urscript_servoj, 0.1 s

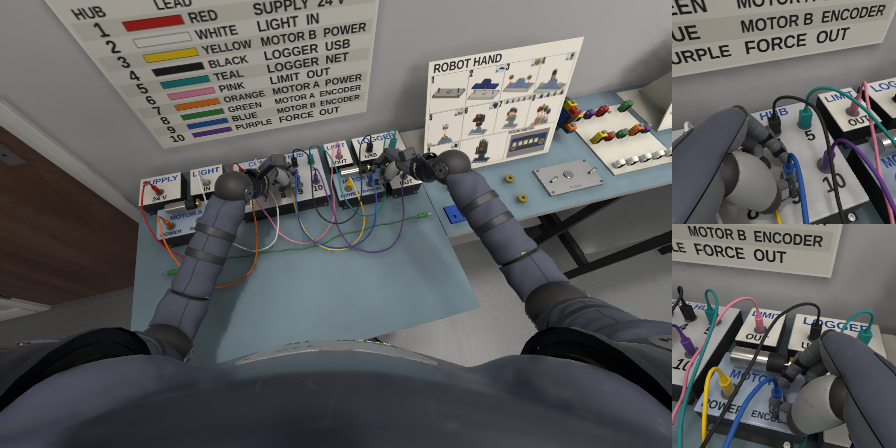R joints 20 27 -30 91 52 -50 24, 556 -99 67, -8 57 -82, 99 15 1, 3, tips 13 34 124, 16 60 126, 7 45 63, -10 42 55, -22 42 50. L joints 7 13 -16 101 19 -55 44, 551 105 64, 14 -56 -82, -97 -24 0, 4, tips 14 -33 124, 16 -60 125, 6 -43 70, -10 -41 61, -21 -39 55. Torso joints 776. Base. Head 0 63. Camera 114 -1 667, 45 0 -89, 0 -100 0
servoj([0.3518, 0.4755, -0.5174, 1.5905, 0.9109, -0.8690, 0.4140]) # right
rq_move(246) # right
set_thumb([0.013, 0.034, 0.124]) # right
set_index([0.016, 0.060, 0.126]) # right
set_middle([0.007, 0.045, 0.063]) # right
set_ring([-0.010, 0.042, 0.055]) # right
set_little([-0.022, 0.042, 0.050]) # right
servoj([0.1221, 0.2255, -0.2823, 1.7713, 0.3332, -0.9642, 0.7689]) # left
rq_move(246) # left
set_thumb([0.014, -0.033, 0.124]) # left
set_index([0.016, -0.060, 0.125]) # left
set_middle([0.006, -0.043, 0.070]) # left
set_ring([-0.010, -0.041, 0.061]) # left
set_little([-0.021, -0.039, 0.055]) # left
set_torso([0.776])
set_base([0.000, 0.000, 0.0000])
set_head([-0.0005, 1.1009])

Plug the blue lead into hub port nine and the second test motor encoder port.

servoj([0.3524, 0.4760, -0.5172, 1.5862, 0.9188, -0.8681, 0.4083]) # right
rq_move(233) # right
set_thumb([0.014, 0.030, 0.124]) # right
set_index([0.016, 0.065, 0.126]) # right
set_middle([0.007, 0.045, 0.064]) # right
set_ring([-0.010, 0.042, 0.057]) # right
set_little([-0.021, 0.041, 0.051]) # right
servoj([0.1212, 0.2256, -0.2823, 1.7710, 0.3328, -0.9635, 0.7688]) # left
rq_move(223) # left
set_thumb([0.016, -0.028, 0.125]) # left
set_index([0.015, -0.066, 0.126]) # left
set_middle([0.006, -0.042, 0.073]) # left
set_ring([-0.010, -0.041, 0.063]) # left
set_little([-0.021, -0.039, 0.059]) # left
set_base([0.000, 0.000, 0.0005])
